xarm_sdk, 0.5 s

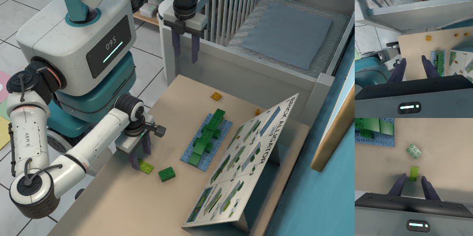R 311 -161 57, 0 0 -100, -6 -100 0, 54. L 300 179 213, 0 0 -100, 100 -2 0, 54. Base. Camera 699 -569 977, -31 52 -79, 88 47 -4
right.set_servo_cartesian([310.8, -161.0, 57.4, 179.8, 0.0, -3.5])
right.set_gripper_position(358)
left.set_servo_cartesian([300.4, 179.3, 212.7, 179.8, 0.1, 88.8])
left.set_gripper_position(362)
base.move(0.0, 0.0, 0.0)

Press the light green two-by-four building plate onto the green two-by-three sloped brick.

right.set_servo_cartesian([311.2, -161.1, 15.5, 179.9, 0.0, -3.5])
left.set_servo_cartesian([300.4, 179.3, 212.6, 179.8, 0.1, 88.8])
